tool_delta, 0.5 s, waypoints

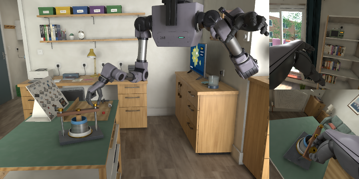R -248 409 1320, 1 100 -1, -94 0 -34, 21, tips 15 32 124, 22 67 125, 5 68 125, -12 42 56, -27 39 52. L 370 9 813, -52 59 -62, -45 42 79, 96, tips 15 12 123, 26 -105 124, 5 -106 125, -16 -106 122, -40 -102 103. Base. Camera 607, -1 24 97, 100 2 0

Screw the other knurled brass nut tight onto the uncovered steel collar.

R500504500499499628485t504532485i499484495m500486494r500501499l500501499 L500500500500500500500 B500500500
